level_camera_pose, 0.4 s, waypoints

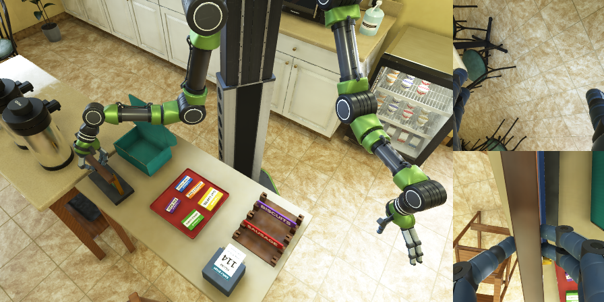R -516 949 700, -2 100 -3, 67 3 74, 21, tips 0 -20 144, 12 18 146, -12 18 146. L 551 921 367, 14 88 -46, -26 48 84, 126, tips 0 75 145, 12 -74 147, -12 -74 147. Base. Camera 1977, 0 77 63, 100 0 0
R371737425498600497567503574021t500500500i500500500m500500500 L638730342514588454474548584126t500500500i500500500m500500500 B500500500

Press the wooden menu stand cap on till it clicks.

R368739435498600498567503574006t500522490i500480492m500481492
